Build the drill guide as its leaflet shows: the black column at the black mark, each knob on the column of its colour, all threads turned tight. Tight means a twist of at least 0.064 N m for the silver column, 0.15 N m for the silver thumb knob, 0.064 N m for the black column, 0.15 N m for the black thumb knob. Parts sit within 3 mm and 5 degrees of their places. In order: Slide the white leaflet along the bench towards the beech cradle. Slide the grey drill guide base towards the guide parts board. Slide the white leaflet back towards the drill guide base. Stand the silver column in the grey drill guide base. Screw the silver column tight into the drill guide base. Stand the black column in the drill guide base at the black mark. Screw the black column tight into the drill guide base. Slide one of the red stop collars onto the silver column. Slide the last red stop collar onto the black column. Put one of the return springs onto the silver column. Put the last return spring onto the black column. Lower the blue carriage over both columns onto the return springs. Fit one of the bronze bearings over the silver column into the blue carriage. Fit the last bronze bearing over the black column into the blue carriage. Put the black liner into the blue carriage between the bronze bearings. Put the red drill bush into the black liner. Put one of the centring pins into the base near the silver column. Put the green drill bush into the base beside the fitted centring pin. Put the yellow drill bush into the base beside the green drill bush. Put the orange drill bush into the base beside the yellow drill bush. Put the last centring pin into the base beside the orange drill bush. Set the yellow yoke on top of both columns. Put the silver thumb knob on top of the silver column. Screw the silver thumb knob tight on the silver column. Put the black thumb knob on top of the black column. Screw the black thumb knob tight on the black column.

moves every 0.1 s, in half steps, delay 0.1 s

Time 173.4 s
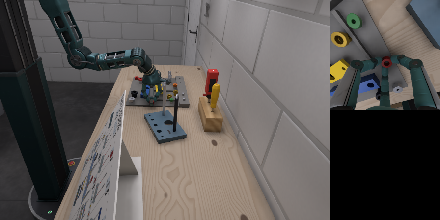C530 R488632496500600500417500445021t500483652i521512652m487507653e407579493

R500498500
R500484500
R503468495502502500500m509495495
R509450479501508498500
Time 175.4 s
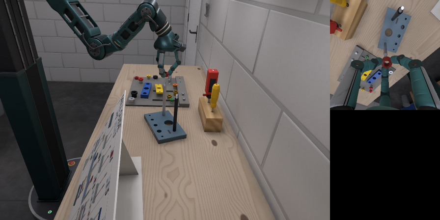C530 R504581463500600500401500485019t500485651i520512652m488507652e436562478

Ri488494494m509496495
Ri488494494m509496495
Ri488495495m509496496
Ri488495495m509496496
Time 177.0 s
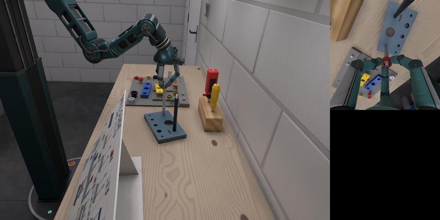C530 R504597464500600500401500485019t500485651i520512652m488507652e429568480

R500560500i487495494m509497496
R500558500i487495494m509497496
R500550500i487496495m509497496
R498538500i487496495m509497496
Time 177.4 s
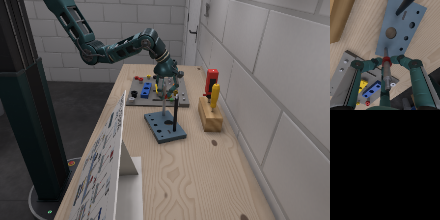C530 R504608464500600500401500485019t500485651i520512652m488507652e427569481

R499520502t500505498i489497496m508498497
Rt500504499i491497497m506499498
Ri490497496m506499497
R500500500t500504498i490497496m506499497
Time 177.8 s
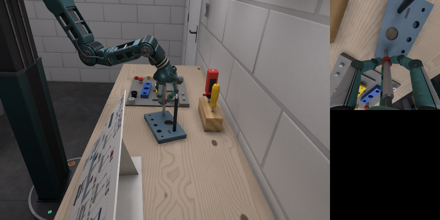C530 R504613464500600500401500485019t500484652i520512652m488507652e425570482

Ri490497496m506498497
Rt500503498i493498497m505499498
Rt500501500i497499500m502500500
Rt500499500i501500500m499500500
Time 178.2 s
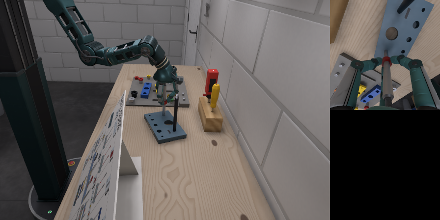C530 R504613464500600500401500485019t500484652i520512652m487507652e425570482

Rt500499500i501501500m499501500
Rt500498500i501501499m498501499
Rt500497500i502501500m498501500
Rt500493500i505503500m494504500
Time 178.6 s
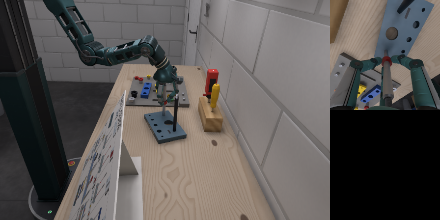C530 R504613464500600500401500485023t500482652i522513652m486508652e425570482

Rt500493500m492504500
Rt500494500i503502500m493504500
Ri499500500
R500496500i497499500
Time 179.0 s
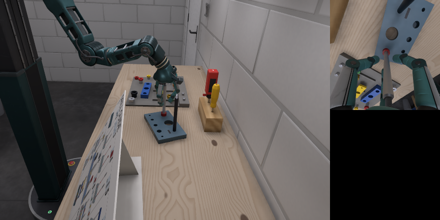C530 R504613464500600500401500485036t500475652i526515652m479512652e425570482

R500482500i496498500
R500462500
R500434500
R500408500
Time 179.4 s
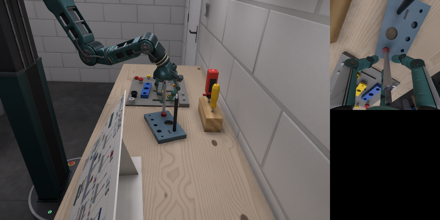C530 R504609464500600500401500485036t500474652i523513652m477513652e426570482

R500398500
R499406502
R497432507500498502500
R494460516500492502500
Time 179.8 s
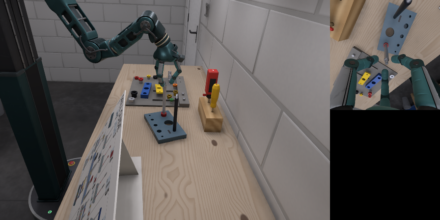C530 R504589464501600500401501485036t500474652i523513652m477513652e432566480

R484490537500482500500
R474510562500470500500
R463524587500456500500
R455530605500446500500
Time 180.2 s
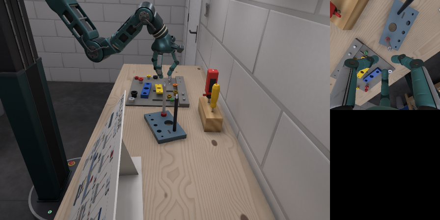C530 R500585472500600500404500472036t500474652i523513652m477513652e432566482

R451532614500442500500
R451532614500442500500
R451532614500442500500
R453534614502442501500
